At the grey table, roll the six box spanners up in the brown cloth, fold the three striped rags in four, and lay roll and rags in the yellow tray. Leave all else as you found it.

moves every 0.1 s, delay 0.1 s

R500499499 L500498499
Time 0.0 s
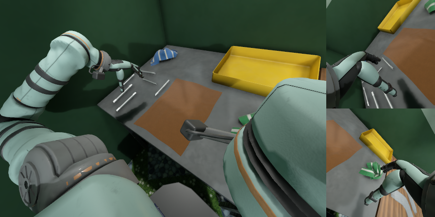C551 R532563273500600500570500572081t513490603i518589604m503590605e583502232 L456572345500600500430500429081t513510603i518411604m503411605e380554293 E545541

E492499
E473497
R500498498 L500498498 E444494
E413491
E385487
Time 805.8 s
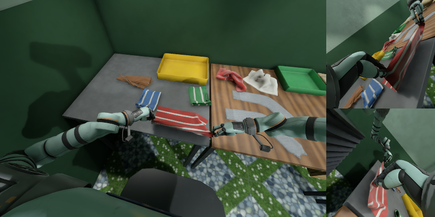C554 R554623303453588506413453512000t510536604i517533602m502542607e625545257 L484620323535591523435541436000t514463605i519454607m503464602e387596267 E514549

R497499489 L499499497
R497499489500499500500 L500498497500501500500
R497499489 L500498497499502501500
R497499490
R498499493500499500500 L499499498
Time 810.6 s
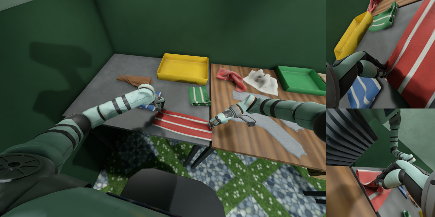C554 R560639321455588488415453478000t510536604i517534602m502542607e602563280 L492644352495599487443486419000t514463605i519454607m504466602e418596301 E514549

Rt498482501i500508502
Rt498481501i500508502m501509499
Rt499486500i500508501m500509499
Ri500509502m500509499
Ri500507501m500510499
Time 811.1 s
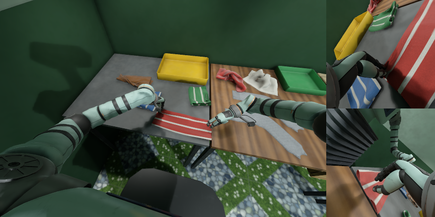C554 R560639321455588488415453478018t508518604i517543604m504554606e603563280 L492644352495599487443486419000t514463605i519454607m504466602e418596301 E514549

Rm500511500
Rm500511500
hold
hold
hold
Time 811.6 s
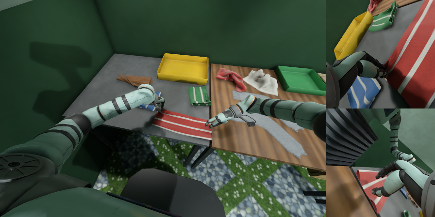C554 R560639321455588488415453478033t507514604i517550605m504569606e603563280 L492644352495599487443486419000t514463605i519454607m504466602e418596301 E514549

Lt501478489i498515494m500491502
Lt497506499i499492501m500491501
Lt497509499m500490501
Lt497511500i498492501m500489503
Lt496514501i499492500m500489503
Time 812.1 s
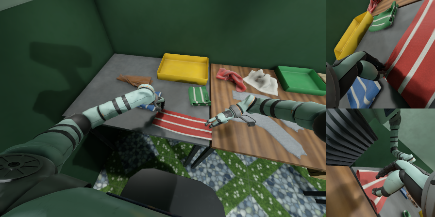C554 R560639321455588488415453478034t507514604i517550605m504570605e603563280 L492644352495599487443486419001t513466603i518447608m504457602e418596301 E514549

Li500492500
Li500492500
Lt499502500i501492499
Li501492499
hold
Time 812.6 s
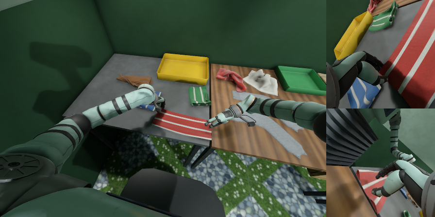C554 R560639321455588488415453478034t507514604i517550605m504570605e603563280 L492644352495599487443486419023t509477604i518435607m504448605e418596301 E514549

Li500499499
Li500502499
L500498499
L500497499i500501499
L500496499
L499493499
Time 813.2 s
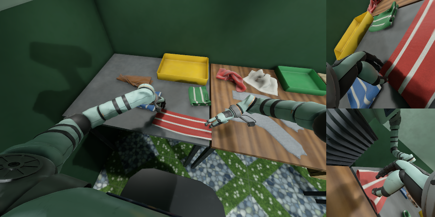C554 R560639321455588488415453478034t507514604i517550605m504570605e603563280 L493643352495599487443486419024t509477604i518435605m504448605e418596301 E514549

L499491499
L499489499
L499486499501500499500
L499483499502500498500
L498482499503500499500
